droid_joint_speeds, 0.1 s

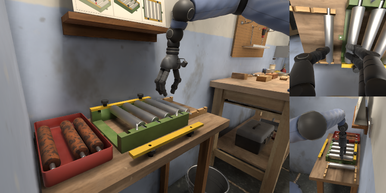R joints 127 40 -120 118 -72 19 95, 683 -211 120, 5 0 -100, 34 94 2, 46, tips 0 -35 177, 15 33 178, -15 33 178. Torso joints 515. Base. Camera 391 475 298, 51 -82 -27, -84 -53 2

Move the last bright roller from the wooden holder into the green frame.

[-0.07, 0.17, -0.06, 0.09, 0.00, -0.15, -0.09, 0.70, 0.000, 0.000, 0.000, 0.000, 0.000, 0.000, 0.000, 0.000, 0.000, 0.000, 0.000, 0.000, 0.00]
